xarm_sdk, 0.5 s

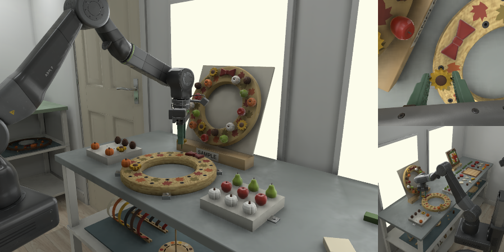R 615 -248 83, 0 0 -100, -93 -36 0, 37. Base. Camera -280 -783 384, 85 48 -23, 49 -87 0
arm.set_servo_cartesian([614.5, -248.0, 83.5, 179.8, -0.1, -68.8])
arm.set_gripper_position(282)
base.move(0.0, 0.0, 0.0)

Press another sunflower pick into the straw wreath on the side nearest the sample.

arm.set_servo_cartesian([613.8, -247.9, 61.5, 179.7, -0.2, -68.8])
arm.set_gripper_position(205)
